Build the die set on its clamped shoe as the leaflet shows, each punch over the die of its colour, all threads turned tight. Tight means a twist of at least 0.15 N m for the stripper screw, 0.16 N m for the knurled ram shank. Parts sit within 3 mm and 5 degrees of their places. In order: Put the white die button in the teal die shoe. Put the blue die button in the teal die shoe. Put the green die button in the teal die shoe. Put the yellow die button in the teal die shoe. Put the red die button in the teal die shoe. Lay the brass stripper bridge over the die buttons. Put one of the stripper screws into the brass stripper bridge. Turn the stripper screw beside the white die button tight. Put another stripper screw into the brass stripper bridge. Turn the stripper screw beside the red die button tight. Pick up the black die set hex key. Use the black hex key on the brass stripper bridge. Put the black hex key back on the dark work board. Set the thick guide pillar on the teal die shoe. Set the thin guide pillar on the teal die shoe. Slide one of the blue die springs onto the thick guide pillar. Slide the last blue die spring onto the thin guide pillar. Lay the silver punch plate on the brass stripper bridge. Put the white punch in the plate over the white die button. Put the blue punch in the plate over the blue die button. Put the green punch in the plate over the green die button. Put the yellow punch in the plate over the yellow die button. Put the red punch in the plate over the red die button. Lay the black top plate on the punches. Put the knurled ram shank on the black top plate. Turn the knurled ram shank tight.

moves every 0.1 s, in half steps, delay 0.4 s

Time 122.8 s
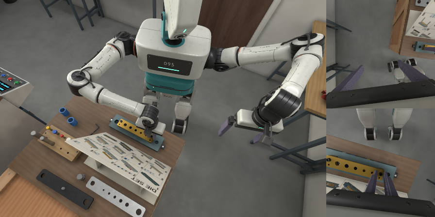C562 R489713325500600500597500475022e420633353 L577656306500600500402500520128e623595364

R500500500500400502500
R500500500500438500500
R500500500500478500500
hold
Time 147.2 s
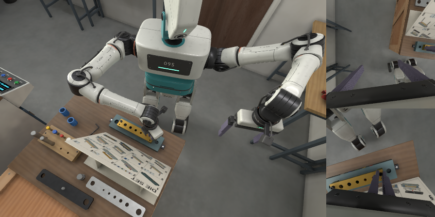C562 R489714325500600500552500415011e420633352 L577656306500600500402500520128e623595364

R498500501502608500500
R498500501502606500500
R498500501501606502500e506486499
R498500501500608502500
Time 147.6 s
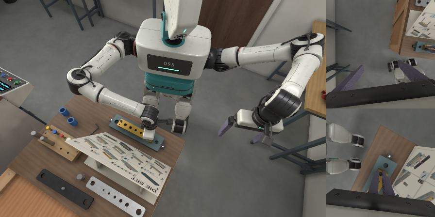C562 R489714325501600500474500403011e420631353 L577656306500600500402500520128e623595364

R498500501500608500500
R500500502500608500500
R500500502502608500500
R500500502502606500500e508484500
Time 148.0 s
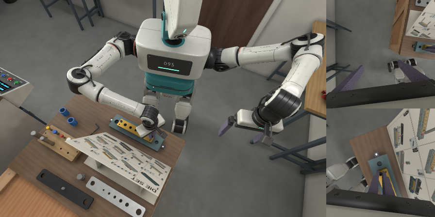C562 R489714325500600500412500452011e421629353 L577656306500600500402500520128e624595364

R500500502502606500500
R500500502500608500500
R500500502500608500500
R500500502502608500500
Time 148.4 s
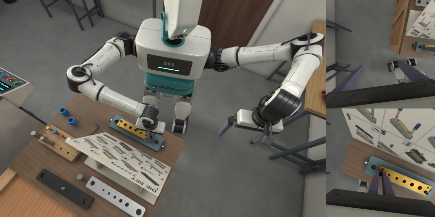C562 R489714325500600500405500532011e421628353 L577656306500600500402500520128e623595364

R500500502502600500510
R498500500500564500500
hold
hold
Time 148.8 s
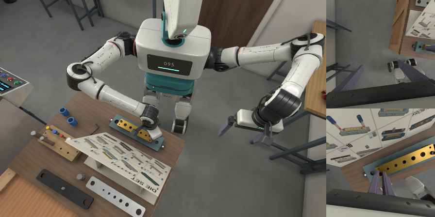C562 R489714325500600499458501591012e422624353 L577656306500600500402500520128e623595364

R500500500
hold
hold
hold
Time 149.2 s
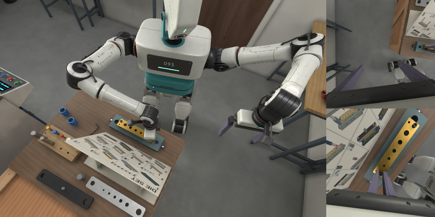C562 R489714325500600500505500600022e423623353 L577656306500600500402500520128e623595364

R494478501501498502500
R483456504501494502497
R451450509499484506500
R414460514500476510500e447470541
R397472516499470512500e439476547
R393484517499466514500
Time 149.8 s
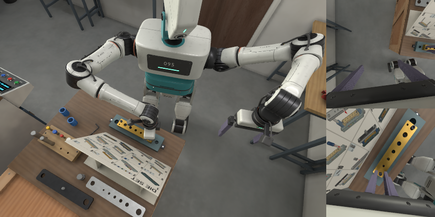C562 R488711325499600500503500600022e423622354 L577656306500600500402500520128e623595364

R391494517499466514500
R391500517499466514500
R391502515497466514500
R391506515495466513500
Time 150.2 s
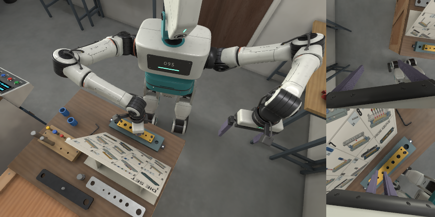C562 R469703328493600498484501599019e412616362 L577656306500600500402500520128e624595364

R393512515495468513500e442514576
R395516516495468513500e448518580
R398522514493466513500e448532588
R400528513491468510500e448554596
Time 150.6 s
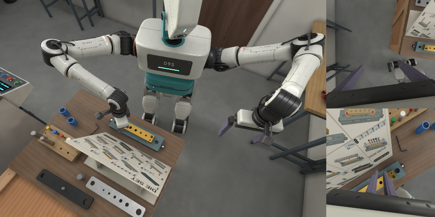C562 R445703332484598492459501591019e397617375 L577656306500600500402500520128e624595364

R405540512493470511500e457564592
R415550510494474509500e472560582
R445550507494482507500e484548556
R472542505497490505500e491530529
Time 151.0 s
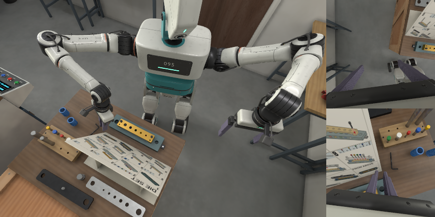C562 R422707335479596482437501578019e384623394 L577656306500600500402500520128e624595364

R489524502
hold
hold
hold
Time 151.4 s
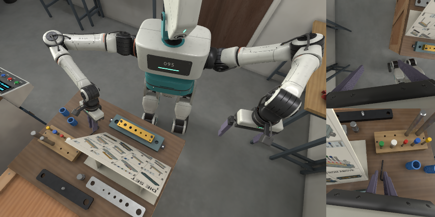C562 R407718337478594474425500566019e377635412 L577656306500600500402500520128e623595364

R500516500
R500532500
R500536500
R500528500
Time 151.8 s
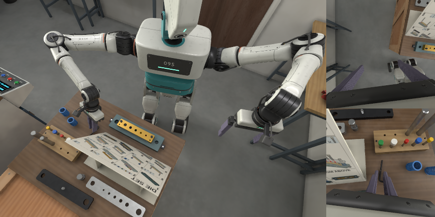C562 R406720337477594474424500565019e377637413 L577656306500600500402500520128e624595364

R500516500
hold
hold
R500502500500500498481
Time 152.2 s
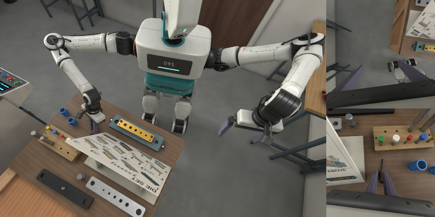C562 R406726337477594474424500565019e377638411 L577656306500600500402500520128e624595364

hold
R500502500500500500500
hold
hold
